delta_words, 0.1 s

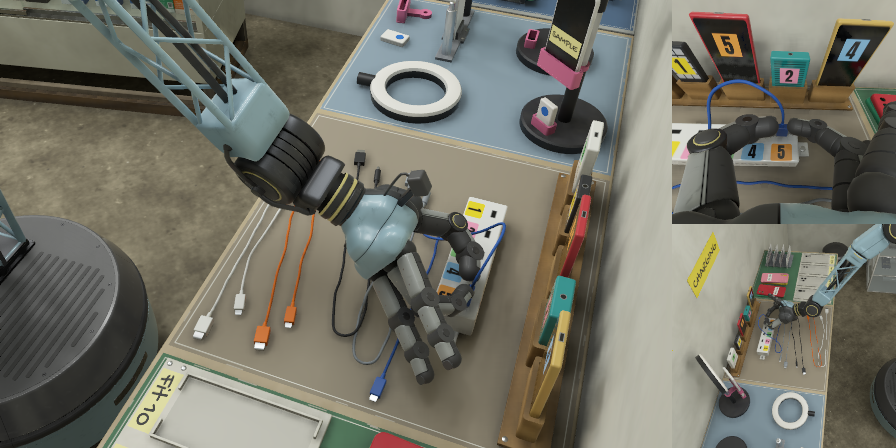R 160 652 502, 82 47 -32, -37 1 -93, 10, tips 0 -19 158, 30 125 157, 0 14 160, -30 121 160. Camera 721, 0 73 68, 100 1 0

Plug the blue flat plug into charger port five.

R up 1 close 8t500504500i500500500m500495500r500504496
